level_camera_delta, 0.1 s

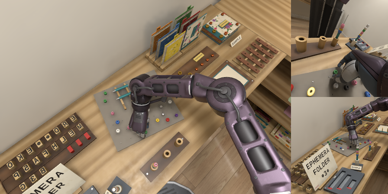R 20 705 193, 20 98 -7, -30 0 -95, 15, tips 12 20 105, 13 59 105, 6 37 62, -8 34 56, -18 32 50. Camera 737, 3 90 43, 100 -3 0

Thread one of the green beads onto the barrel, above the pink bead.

R500503500500500500499t500500500i500500500m500500500r500500500l500500500
